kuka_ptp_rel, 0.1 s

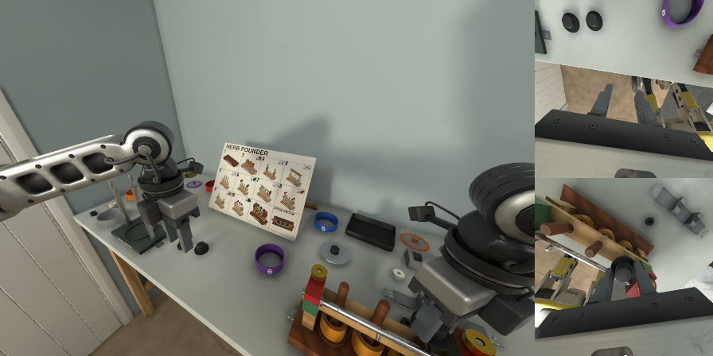R joints 121 51 -111 130 -73 81 43, 323 -172 175, 0 0 -100, 51 -86 0, 36. L joints 88 68 -72 123 -81 105 -143, 352 273 193, 0 0 -100, -31 -95 0, 39. Torso joints 371. Base. Camera 129 24 475, 87 23 -44, 26 -97 0

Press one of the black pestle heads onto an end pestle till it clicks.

R: PTP_REL {A1 -0.01, A2 -0.03, A3 0.23, A4 -0.37, A5 0.58, A6 0.22, A7 -0.33}
R: GRIP(41.7)
L: PTP_REL {A1 -1.29, A2 0.14, A3 -0.69, A4 -3.63, A5 -2.07, A6 -1.08, A7 -1.56}
